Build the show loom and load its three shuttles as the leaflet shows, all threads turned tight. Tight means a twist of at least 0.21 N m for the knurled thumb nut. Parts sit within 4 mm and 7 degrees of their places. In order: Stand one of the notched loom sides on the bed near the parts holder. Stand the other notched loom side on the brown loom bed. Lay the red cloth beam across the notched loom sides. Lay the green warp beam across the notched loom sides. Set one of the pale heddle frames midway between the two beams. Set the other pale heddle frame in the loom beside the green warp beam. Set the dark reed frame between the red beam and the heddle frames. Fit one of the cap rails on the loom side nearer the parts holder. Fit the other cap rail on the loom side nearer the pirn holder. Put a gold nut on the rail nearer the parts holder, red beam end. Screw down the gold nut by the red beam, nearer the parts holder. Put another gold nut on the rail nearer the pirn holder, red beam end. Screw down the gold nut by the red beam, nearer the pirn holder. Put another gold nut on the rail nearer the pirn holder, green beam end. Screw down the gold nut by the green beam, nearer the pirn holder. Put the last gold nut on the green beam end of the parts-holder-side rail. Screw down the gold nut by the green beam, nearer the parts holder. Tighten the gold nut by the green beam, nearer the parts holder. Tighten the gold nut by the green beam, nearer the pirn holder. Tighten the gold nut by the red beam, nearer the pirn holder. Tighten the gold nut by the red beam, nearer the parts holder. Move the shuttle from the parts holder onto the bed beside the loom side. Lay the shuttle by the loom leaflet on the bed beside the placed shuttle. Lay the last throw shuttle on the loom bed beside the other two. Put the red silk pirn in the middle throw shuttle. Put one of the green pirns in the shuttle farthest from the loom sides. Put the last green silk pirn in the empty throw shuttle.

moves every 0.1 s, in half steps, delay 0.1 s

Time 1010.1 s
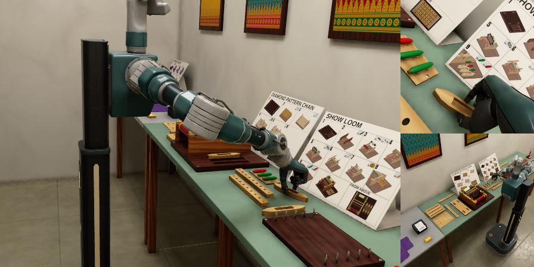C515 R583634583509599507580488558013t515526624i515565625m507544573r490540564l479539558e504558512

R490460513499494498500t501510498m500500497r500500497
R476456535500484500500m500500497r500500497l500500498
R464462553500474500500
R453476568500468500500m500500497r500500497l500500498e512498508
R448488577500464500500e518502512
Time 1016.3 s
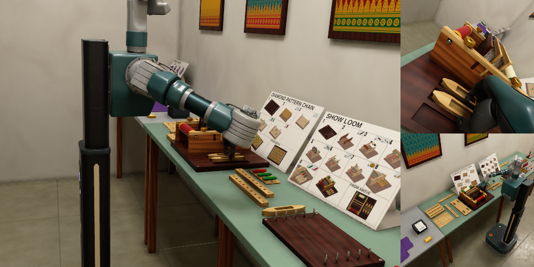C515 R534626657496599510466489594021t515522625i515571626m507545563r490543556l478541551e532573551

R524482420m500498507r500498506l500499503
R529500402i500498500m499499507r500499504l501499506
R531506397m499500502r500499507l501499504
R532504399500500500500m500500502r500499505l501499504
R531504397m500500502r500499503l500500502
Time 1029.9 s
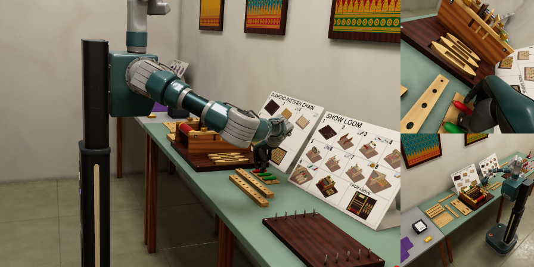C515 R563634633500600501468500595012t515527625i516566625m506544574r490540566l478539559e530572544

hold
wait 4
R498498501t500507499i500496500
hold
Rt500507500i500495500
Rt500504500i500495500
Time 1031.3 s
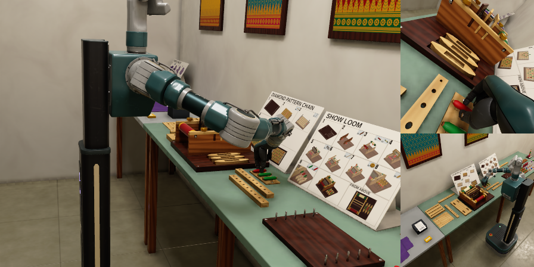C515 R563633633500600501468500595002t515535625i516560626m506544574r490540566l479539560e530571544

R496474502t501508498i501493498m500500497r500500497l501500497
R490456507t501507498m500500497r500500497l500500498
R475444517m500500497r500500497l500500498e507474497
R454448535m500500497r500500497l500500498
R434466555
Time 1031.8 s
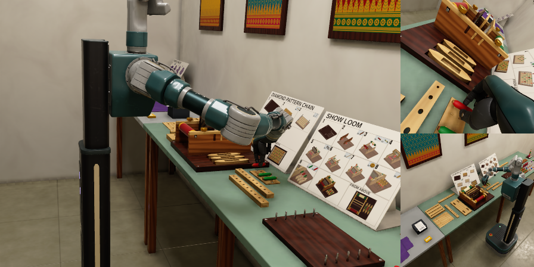C515 R561626634501600501468500595001t515536624i516559625m506544570r490540561l479539555e530568543

R418484568498498501500m500500497r500501498l500501498
R412494573
R416496572
R421496565m500500498r499501499l500501499e516502537
R437502551
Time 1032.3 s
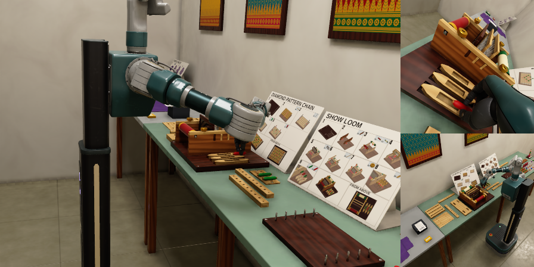C515 R542621650500600500467501595001t515536624i516559625m507544566r490541558l479540553e534568550

R462512532
R480516515
hold
R496502502502498499500
hold
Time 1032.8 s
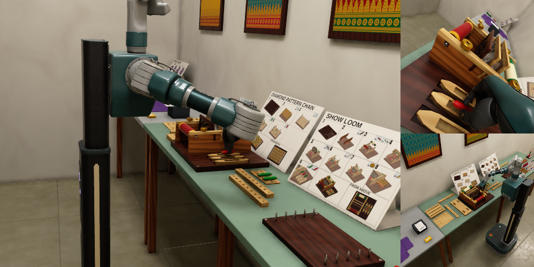C515 R534623658500600500467500595001t515536624i516559625m507544565r490542558l478541552e536570555

R498498501500500500500
R498498501
R498500501499500503500
hold
R498502501499502503500
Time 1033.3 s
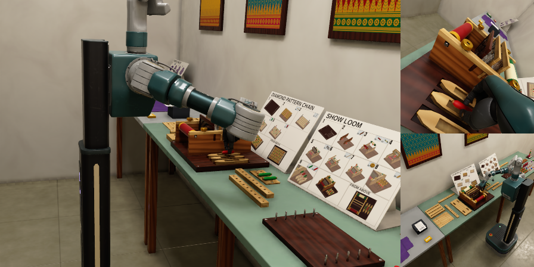C515 R534623658500600500467500594001t515536624i516559625m507544565r490542558l478541552e535570555

R498502501499502503500
R498502501500502504500
hold
R498502501499502503500
R498502501497502503500
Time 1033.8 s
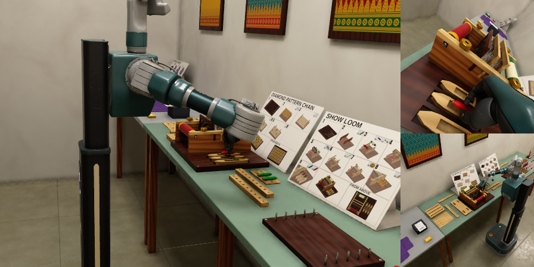C515 R534624658497600500468499595001t515536624i516559625m507544565r490542558l478541552e535570555

R498504501
R498504501499500503500
R497508499
R498510501
R498512501
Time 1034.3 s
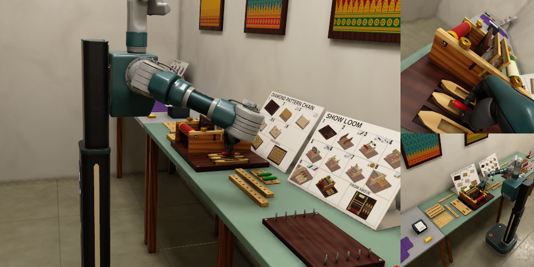C515 R534625658494600499469499595001t515536624i516559625m507544565r490542558l478541552e535571556

R498510501
R498510501
R498506501
hold
R498500501
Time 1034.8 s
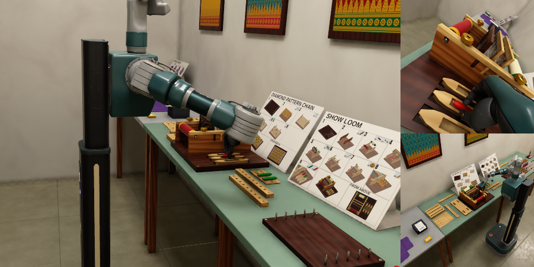C515 R534627658494600499469499595001t515536624i516559625m507544565r490542558l478541552e535572556

Rt502508498r500501499
hold
R496500502
hold
hold
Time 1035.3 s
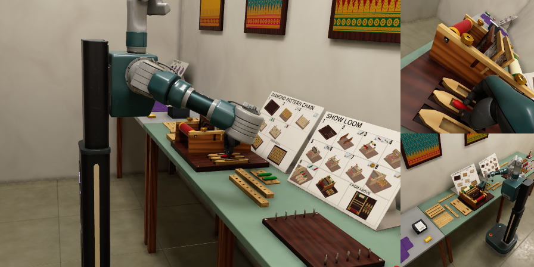C515 R534627658494600499469499595001t516536624i516559625m507544565r490542557l478541552e535572556

Rt500505499i500496499
Rt500501500i500499500
Rt500499500i500501500
Rt500499500i500502500
Rt500498500i500503500
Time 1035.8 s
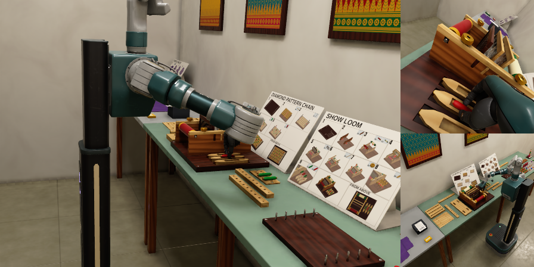C515 R534627658494600499469499595003t516534625i516559625m507544564r490542557l478541552e535572556

Rt500498499i499504500
Rt500498499i499504500
Ri499504500
Rt500498500i500501500m500500502r500500502l500500502
R498498501m500499505r500500504l500500503
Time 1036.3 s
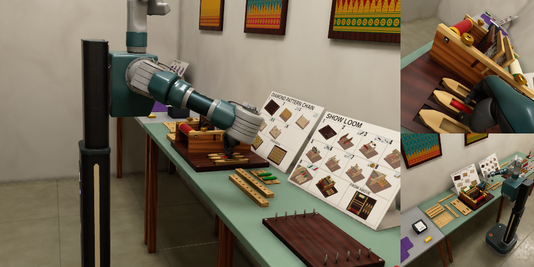C515 R534627658494600499469500595008t515531624i515564625m507544564r490542557l478541552e535572556

R498492501m500500504r500499504l500500503
R498480501m500500502l501498505
R501468497m500500502r500500502l501498503
R511458486r500500502l501499503
R528464468m500500502r500500502
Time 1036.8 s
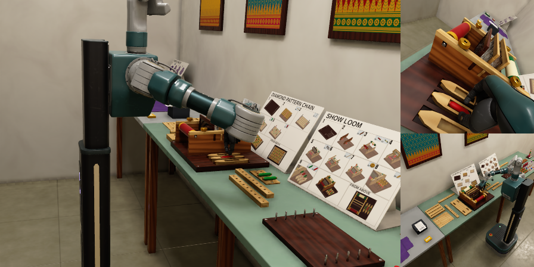C515 R534623657494600499469500595008t515530624i515564625m507543569r490542562l479539558e535571555

R547486447501500497500m500500502r500500502
R562506432500498496500r500500502l500500501
R569514424500498496500m499500502
R570516426m499500502r500499501
R568516427500500496500m500500502r500499501e482492464
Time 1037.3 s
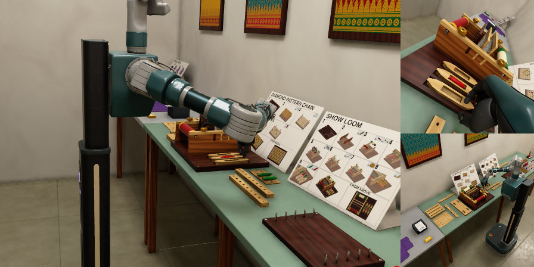C515 R549621642497600499468500595008t515530624i515564625m506543572r490541565l478539559e532568546

R566514430500498496500m500500502e485492471
R561512434500498496500e488494477
R550512445
R535508461501500497500
R521504478
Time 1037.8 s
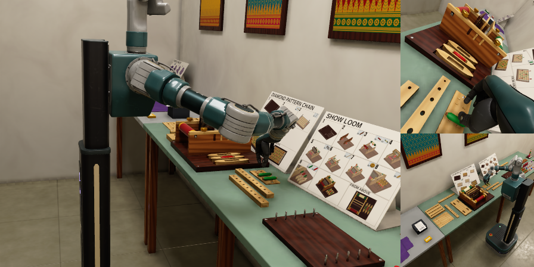C515 R565625625499600500467500594008t515530624i515564625m506543574r490540566l478539560e528567539

R507500491499500498500
hold
hold
R496508502t500497500i500503500
R496518500
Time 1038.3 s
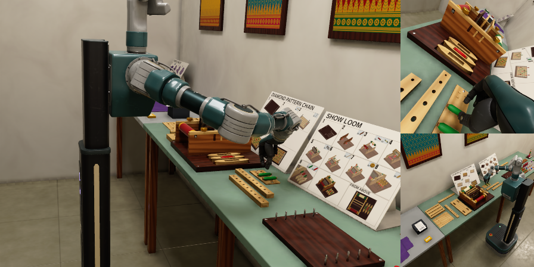C515 R567626623500600500467500594008t515530624i515564625m506543574r490540566l478539560e528567538

R496528500
R496530500
R496528500
R498520501
R498510501
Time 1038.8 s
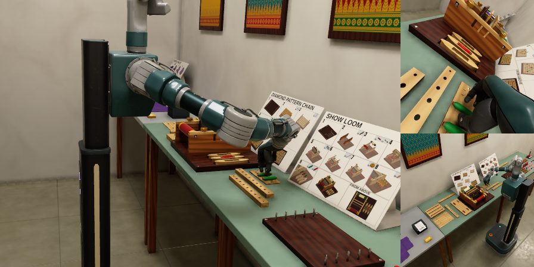C515 R566632623500600500467500594013t515527624i516567625m506543574r490540566l478539560e527570538

hold
hold
hold
Rt500505500i500497500
hold
Ri500497500
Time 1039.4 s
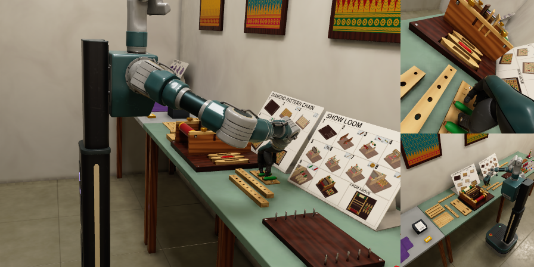C515 R566633623500600500467500594010t515530624i516565625m506543574r490540566l478539560e527570539

Rt500504500i500497500
Ri500497500
Rt500503500i500496500
Rt500503500i500496500
Rt500504500i500496500
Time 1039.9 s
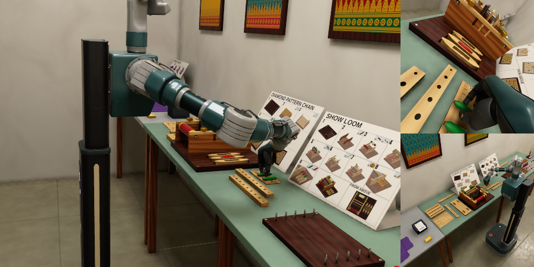C515 R566633623500600500467500594002t515535624i516561625m506543574r490540566l478539560e527570539

Rt500501499i500499499
Rt500506498i501495498m500500498r500500498l500500498
R498492501i501494498m500500497r500500497l501500497
R496478502m500500497
R486462513m500500497r500500497l501501498
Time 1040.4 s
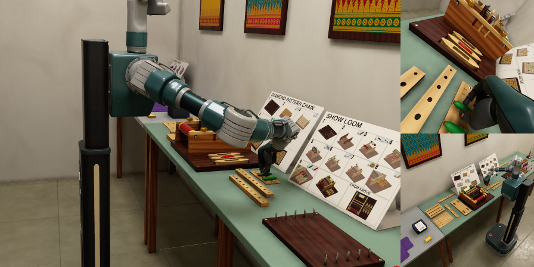C515 R566632623500600500467500594001t515536624i516559625m506543572r490540563l479539557e527570539

R468454527t501506498m500500497r500500497l500500498
R447458545t501507498m500500497l500500498e507482501
R430472559m500500497r500500497l500500498
R421484569
R418488573m500500497r500501498l500501498
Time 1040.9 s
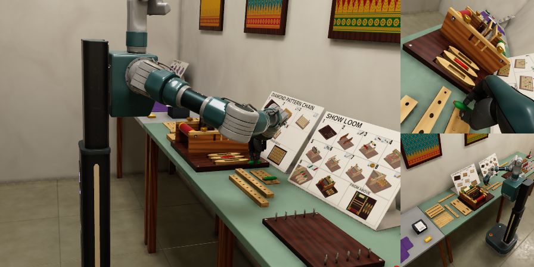C515 R555624632500600500467500594000t515536624i516559625m506544568r490540559l479540554e528567538

R421486569500498500500
R426488561
R442496547m500501499r500501499
R465508530
R482512514e504502509
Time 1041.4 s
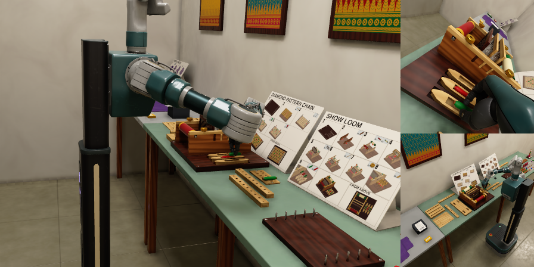C515 R538622647500600500466500594001t515536624i516559625m506544565r490542558l478541553e532569546

R493508505
hold
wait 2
R496500500
R495504498500502500500
R495506498500504500500
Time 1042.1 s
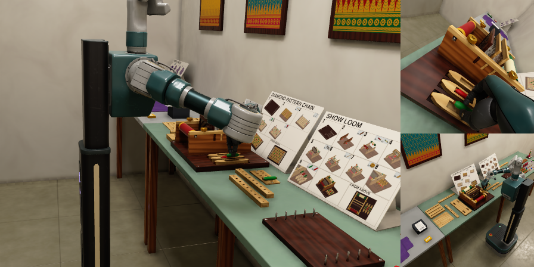C515 R537623648500600500466500594001t515536624i516559625m506545565r490542558l478541553e532569547

R495506498
R496508500499502498500
R496510502
R498510501
R498510501
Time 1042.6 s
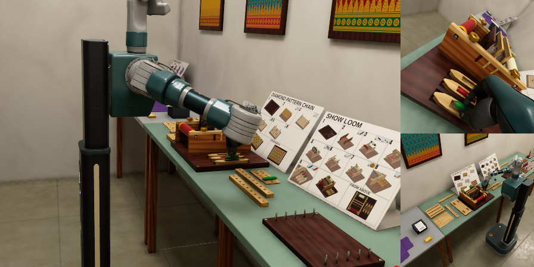C515 R536625648501600500468500595001t515536624i516559625m506545565r490542558l478541553e532570546

R498510501
R496510502
R498508501
R498500501
hold
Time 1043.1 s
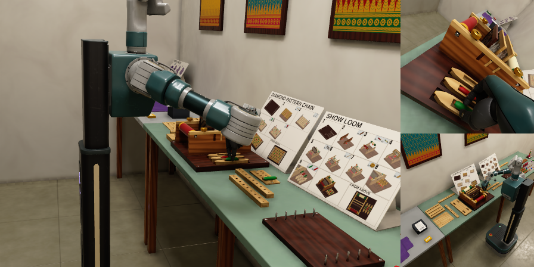C515 R536627648501600500468500595001t515536624i516559625m506545565r490542558l478541553e531571546

hold
hold
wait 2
Rt501505499
Rt500502499i500498499
Rt500499500i500501500
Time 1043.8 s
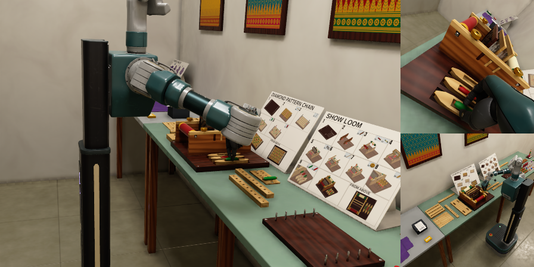C515 R536627648501600500468500595001t515536624i516559625m506545565r490542558l478541553e531571546

hold
R498498501t500499500i500502500
Rt500498500i499503500
Ri499503500
Rt500497500m500500502r500500502l500500502
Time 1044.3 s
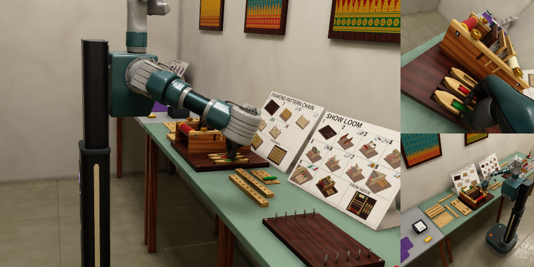C515 R536627648501600500468500595005t515533624i516561625m506545565r490542558l478541553e531571546

Rm500499505r500500504
Rt500498500m500500504r500499503l501497503
R496498502i500501500m500501504l501498503
R496488502m500501503r500500502l501499503
R497474499r500500502l500500502
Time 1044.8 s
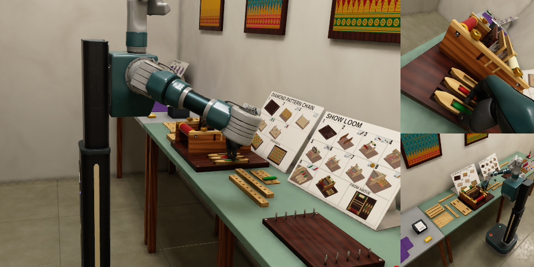C515 R536627648501600500468500595009t515530624i515564625m507545570r490541561l479539556e531571546

R507462491m500500502l500500502
R519458479r500500502
R541474458m500500502l500500501
R559498440r500500502l500500501
R568514427501500502500m500499501
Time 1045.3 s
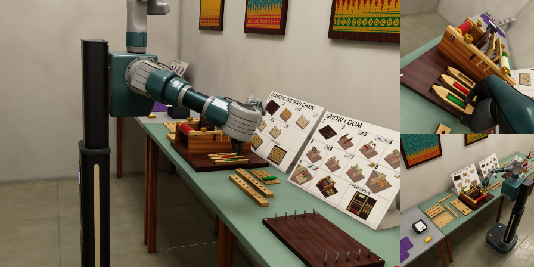C515 R542619642501600500468500595009t515530624i515564625m507545573r490541564l479539559e531567543

R572516425r500499501
R573516427m500499501
R571516428e490492482
R566512432
R559510440
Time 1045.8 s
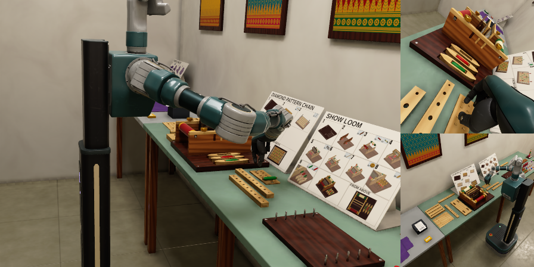C515 R561624622500600501468499595009t515530624i515564625m507543574r490540566l479539559e526566535

R543510453500498500500
R528506468
R513502485
R505500496
hold
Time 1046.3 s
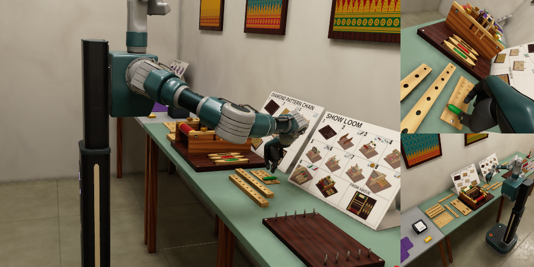C515 R570626613500600501468499595009t515530624i515564625m507543574r490540566l479539559e525566534

hold
R496508502t500497500i500502500
R496518502
R496528502497500499500
R499530503
R499526503
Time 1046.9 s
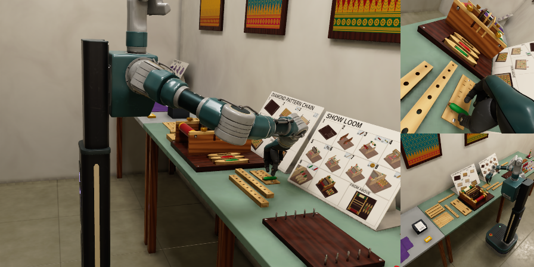C515 R570629613500600500467500595012t515528624i515566625m507543574r490540566l479539559e525567534

R498520501
R496512502
hold
hold
hold
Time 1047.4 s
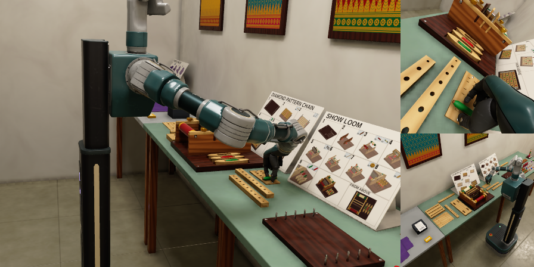C515 R570634614500600500468500595012t515527624i515566625m507543574r490540566l479539559e525569535

Rt500505500i500497500
hold
Rt500505500i500497500
Rt500504500i500497500
Rt500504500i500497500
R498498501t500504500i500497500
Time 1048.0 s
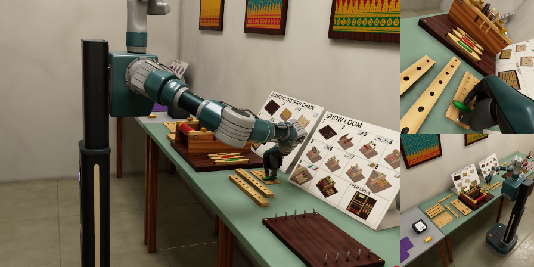C515 R570634613500600500468500595005t515533624i516562625m507543574r490540566l479539559e525569535

Rt500499500i500496500
hold
Rt500504499i500499499
Rt501510497i501496498m500500497r500500498l500501498
R496490502r500500497l501500497
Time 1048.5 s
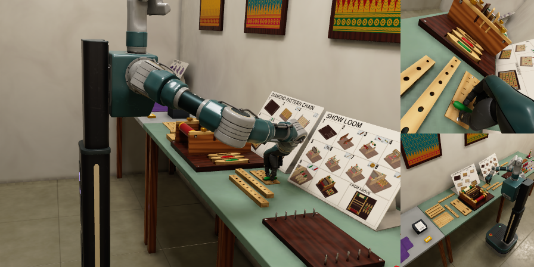C515 R570634614500600500468500595003t515534624i516559625m507543574r490540565l479539559e525569535

R494474502t501508498i501495499m500500497l501501497
R485464520t501506499m500500497r500500497l501501497
R463464546503500501500i501493498m500500497r500500497e505488502
R446472571505500502500m500500497l500500498e508494509
R436476584505500502500m500500497r499501497l500500498e512500517
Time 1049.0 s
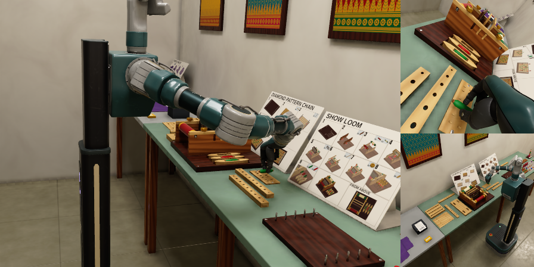C515 R566627619500600501468499595001t515536624i516560625m507544569r491540561l479540555e526567535

R430480589505498502500e515506524
R428480590507498501500t500507498m500500497l500501499
R428480590507498501500
R430480589505500502500m500501498r500501499l500501499
R431480591505500502500
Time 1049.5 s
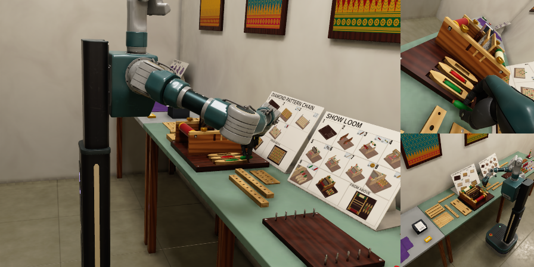C515 R548622642498600506466494594001t515536624i516559625m507544565r490541558l478541553e530568541

R431482591505500502500e522508551
R433488586507498501500e521508552
R438496579507498501500
R453510558
R474524531
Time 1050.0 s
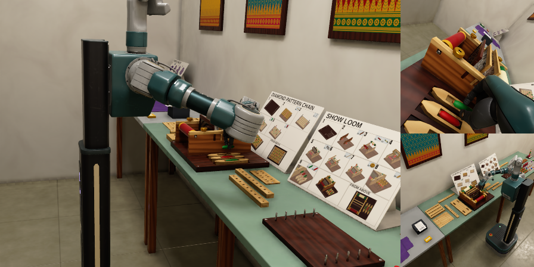C515 R532619664496599511466489593001t515536624i516559625m507545565r490542558l478541552e535571555

R491524510
R496514502
hold
hold
Rt502507498
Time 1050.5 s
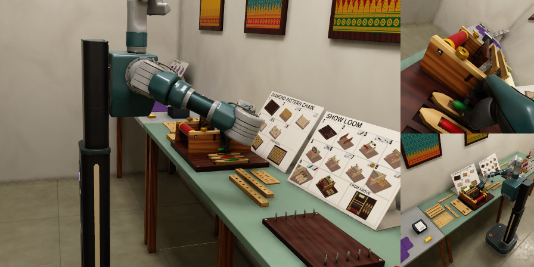C515 R530623666496599511466488593001t515536624i516559625m507545565r490542558l478541552e535574558

R498500501501500502500
R499502503501502502500
R499504503
R497504503499502503500
R497504503499502503500
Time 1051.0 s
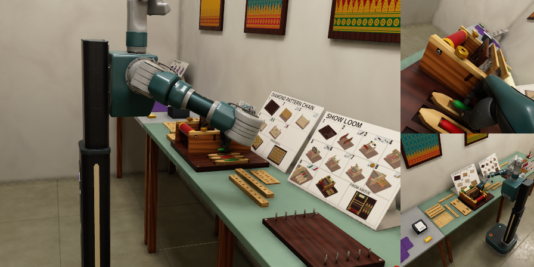C515 R530624666495599511467488594001t516536624i516559625m507545565r490542558l478541552e535574558

R499506503
R499508503
R498510501
R496510502
R496512502
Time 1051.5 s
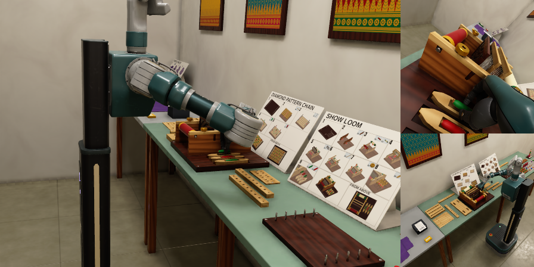C515 R530626667494599511468488594001t516536624i516559625m507545565r490542558l478541552e535575559

R496510502
R498510501
R498500501
hold
hold
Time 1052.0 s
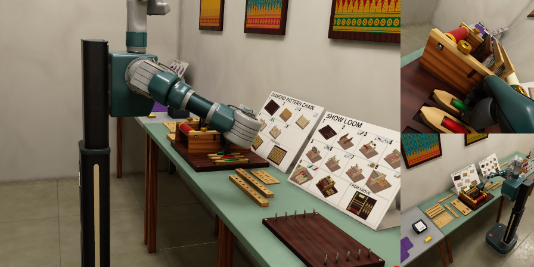C515 R530627667494599511468488594001t516536624i516560625m507545565r490542558l478541552e534576559

hold
hold
hold
Rt500505499i500495499
Rt500502500i500498500
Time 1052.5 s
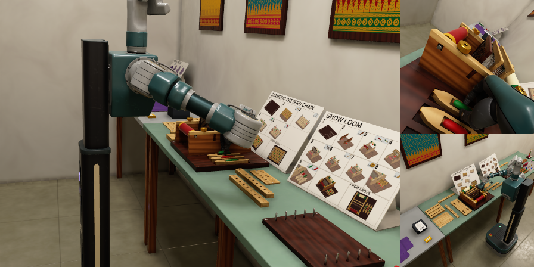C515 R530627667494599511468488594001t516536624i516560625m507545565r490542558l478541552e534576559

Rt500499500i500501500
Rt500499500
Rt500498500i500502500
Rt500497500i500502500
Rt501496500i500504500
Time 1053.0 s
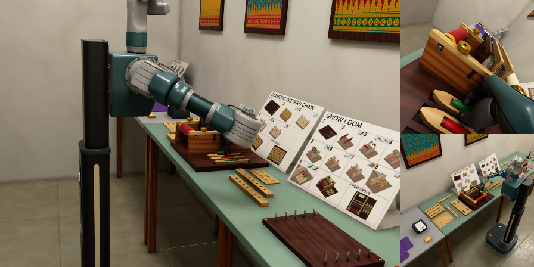C515 R530627667494599511468488594004t515534625i516562625m507545565r490542558l478541552e534576559

Ri500502500
Rt500496500m500500502r500500503l500499502
Ri499501500m500497505r500500504l501497503
Rm500498505r500499503l501498505
Rm499500503r500500502
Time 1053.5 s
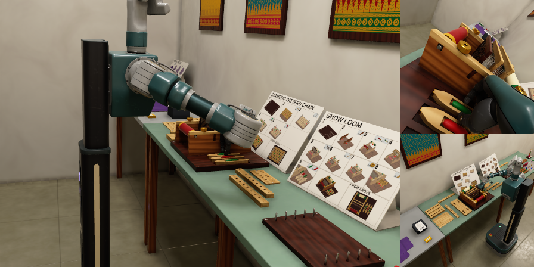C515 R530627667494599511468488594010t516529625i515565625m507543568r490542561l479539555e534576559

Rm499500502r500500502l500500503
R496498502m500500502r500500502l500500503
R496496502m500500502r500500502l500500502
R498484501m500500502r500500502
R497470499m500500502
R497452493m500500502r500499501
